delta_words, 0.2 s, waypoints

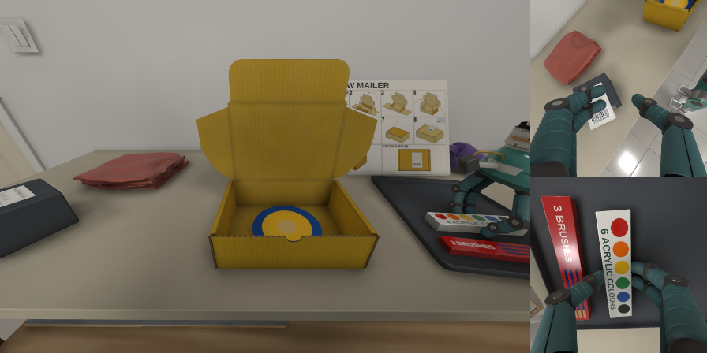R 412 237 265, -1 100 2, 11 -2 99, 31, tips 0 -25 145, 12 23 147, -12 23 146. L -436 59 161, 41 77 50, 55 23 -80, 36, tips 0 27 146, 12 -26 146, -12 -25 146. Base. Head 0 28. Camera 1059, 0 47 88, 100 0 0

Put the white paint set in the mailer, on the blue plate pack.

R up 14 close 15t500510497i500492498m500493498 L right 0 open 1t500500500i500500500m500500500
